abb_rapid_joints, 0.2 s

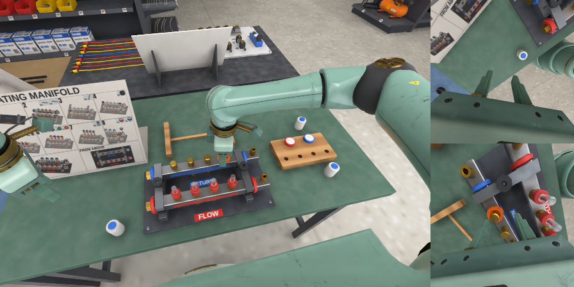R joints 81 29 -102 97 103 -89 22, 433 -115 127, 0 -1 -100, -96 26 0, 53. L joints 88 68 -94 122 115 -100 -149, 371 307 221, 0 0 -100, -82 -58 0, 41. Torso joints 451. Base. Camera 104 -14 631, 59 -14 -79, -23 -97 0
T_ROB_R: MoveAbsJ [81.4,28.9,-102.0,97.2,103.4,-88.7,22.4], vmax, fine, tool0;
T_ROB_R: g_MoveTo 52.6;
T_ROB_L: MoveAbsJ [87.8,67.8,-94.5,121.7,114.5,-100.3,-149.3], vmax, fine, tool0;
T_ROB_L: g_MoveTo 41.4;
Set_torso [450.8];
Set_base [0.0,0.0,0.0];

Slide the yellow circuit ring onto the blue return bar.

T_ROB_R: MoveAbsJ [81.4,28.9,-102.0,97.1,103.5,-88.7,22.3], vmax, fine, tool0;
T_ROB_L: MoveAbsJ [87.8,67.7,-94.5,121.7,114.5,-100.4,-149.2], vmax, fine, tool0;
Set_base [7.5,-20.2,3.4];
